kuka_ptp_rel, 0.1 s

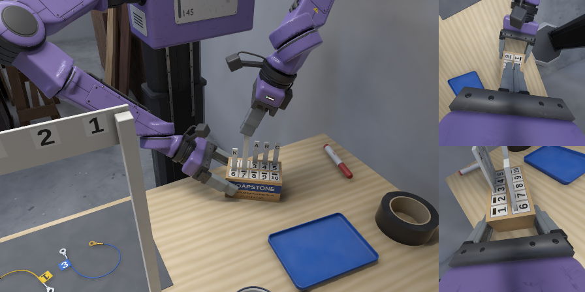R joints 86 56 42 115 -67 26 127, 455 -126 35, 56 66 -50, 77 -64 0, 82. L joints 110 -4 55 69 -14 -73 120, 480 -112 188, -22 -26 -94, -77 64 0, 4. Torso joints 822. Camera 946 -494 588, -67 44 -60, 54 84 2

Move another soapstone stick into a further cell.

R: GRIP(76.6)
L: PTP_REL {A1 -0.10, A2 0.01, A3 -0.12, A4 0.06, A5 -0.09, A6 0.21, A7 -0.12}
L: GRIP(0.3)
